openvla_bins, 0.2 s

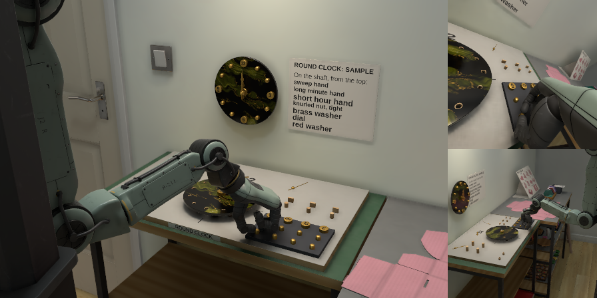R 83 205 1180, 2 93 38, 96 -12 24, 0, tips 22 42 129, 25 68 131, 8 52 85, -14 49 76. Base. Camera 1517, -2 -93 -38

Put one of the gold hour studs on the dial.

127 120 125 128 128 128 0 128 128 128 128 128 128 128 128 127 128 128 127 128 128 128
